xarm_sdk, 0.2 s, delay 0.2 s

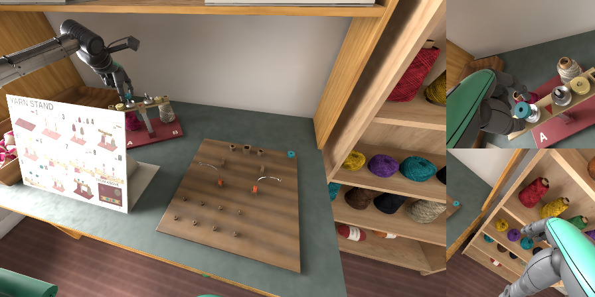R 353 -371 435, 0 0 -100, 100 0 0, 96, tips 15 -12 123, 21 106 124, 4 106 125, -13 107 122, -28 104 102. L 618 477 218, 1 -1 -100, -85 -52 0, 10, tips 2 -31 125, 29 -67 126, 7 -45 70, -10 -42 63, -22 -41 56. Base. Head 12 39. Camera 126 18 508, 70 17 -70, 21 -98 -2
right.set_servo_cartesian([352.6, -370.7, 435.4, -179.9, -0.3, 89.9])
right.set_gripper_position(850)
right.move_thumb(14.9, -12.1, 123.0)
right.move_index(21.1, 105.7, 124.2)
right.move_middle(4.0, 106.4, 125.3)
right.move_ring(-12.5, 106.7, 121.6)
right.move_little(-28.1, 104.4, 102.2)
left.set_servo_cartesian([618.4, 476.7, 217.6, -179.8, -0.8, -58.3])
left.set_gripper_position(88)
left.move_thumb(1.6, -31.1, 125.1)
left.move_index(28.5, -67.1, 125.6)
left.move_middle(6.6, -45.0, 69.9)
left.move_ring(-9.7, -41.8, 62.5)
left.move_little(-21.6, -41.1, 55.5)
base.move(0.0, 0.0, 0.0)
head.move(12.3, 38.7)

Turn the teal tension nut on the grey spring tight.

right.set_servo_cartesian([352.2, -370.9, 435.5, -179.9, -0.3, 89.9])
right.move_thumb(14.9, -12.0, 123.1)
right.move_index(21.1, 105.6, 124.2)
right.move_ring(-12.6, 106.7, 121.6)
left.set_servo_cartesian([618.1, 476.8, 217.9, -179.8, -0.8, -58.3])
left.set_gripper_position(64)
left.move_thumb(15.9, -35.4, 122.9)
left.move_index(15.7, -61.5, 123.5)
left.move_middle(6.5, -45.0, 70.0)
left.move_ring(-9.8, -41.8, 62.7)
left.move_little(-21.1, -41.2, 54.7)
base.move(0.0, -0.2, 0.0)
head.move(12.4, 38.7)
